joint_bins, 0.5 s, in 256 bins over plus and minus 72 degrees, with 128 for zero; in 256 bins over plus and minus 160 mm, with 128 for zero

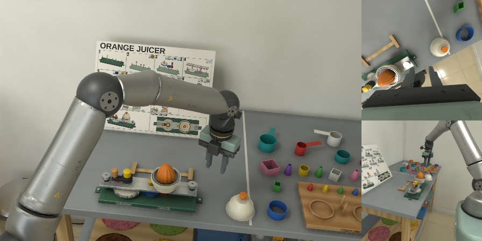R joints 31 35 -23 83 15 65 -32, 437 -422 170, 0 0 -100, -42 -91 0, 36. Torso joints 532. Base. Camera -473 -351 990, 81 4 -59, 9 -99 5

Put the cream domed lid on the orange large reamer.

144 152 132 105 133 128 118 84 128 128 128 128
